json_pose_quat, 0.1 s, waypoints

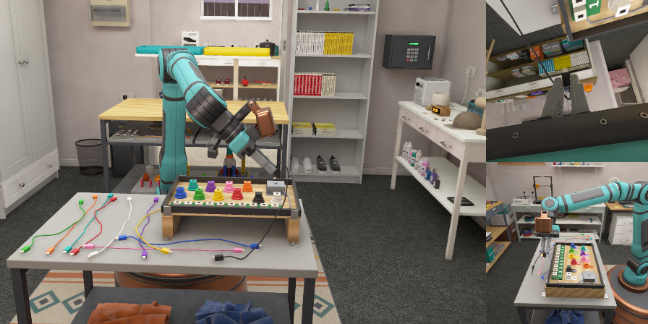R 544 618 210, -25 70 -67, -94 -34 -1, 11. Camera 1610 1023 568, -87 -39 -29, -42 91 2
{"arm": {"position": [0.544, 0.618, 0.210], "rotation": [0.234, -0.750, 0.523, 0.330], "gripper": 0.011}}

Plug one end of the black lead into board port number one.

{"arm": {"position": [0.502, 0.620, 0.149], "rotation": [0.240, -0.748, 0.504, 0.359], "gripper": 0.000}}
